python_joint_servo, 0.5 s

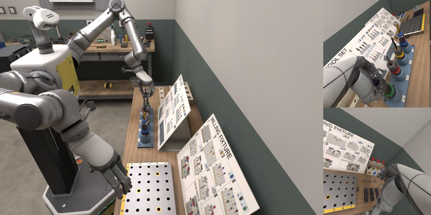R joints 45 133 -61 108 -82 43 -141, 413 -618 294, 0 0 -100, 81 -59 0, 104, tips 9 -10 133, 25 112 135, 7 113 135, -11 113 131. L joints 122 52 -128 119 -118 20 -109, 524 85 159, 1 1 -100, -75 66 0, 34, tips 14 -25 134, 25 -75 135, 6 -75 135, -11 -70 131. Torso joints 688. Base. Camera 524 -953 735, 8 83 -55, 100 -10 0
right.servo_j([0.793, 2.324, -1.065, 1.892, -1.424, 0.758, -2.464])
right.gripper.move(0.104)
right.move_thumb(0.009, -0.010, 0.133)
right.move_index(0.025, 0.112, 0.135)
right.move_middle(0.007, 0.113, 0.135)
right.move_ring(-0.011, 0.113, 0.131)
left.servo_j([2.135, 0.906, -2.229, 2.077, -2.059, 0.351, -1.908])
left.gripper.move(0.034)
left.move_thumb(0.014, -0.025, 0.134)
left.move_index(0.025, -0.075, 0.135)
left.move_middle(0.006, -0.075, 0.135)
left.move_ring(-0.011, -0.070, 0.131)
torso.move(0.688)
base.move(0.000, 0.000, 0.000)

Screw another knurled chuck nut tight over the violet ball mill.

left.servo_j([2.129, 0.908, -2.226, 2.074, -2.050, 0.354, -1.896])
left.gripper.move(0.036)
left.move_thumb(0.014, -0.025, 0.133)
left.move_index(0.026, -0.076, 0.135)
left.move_middle(0.006, -0.076, 0.136)
left.move_ring(-0.011, -0.071, 0.131)
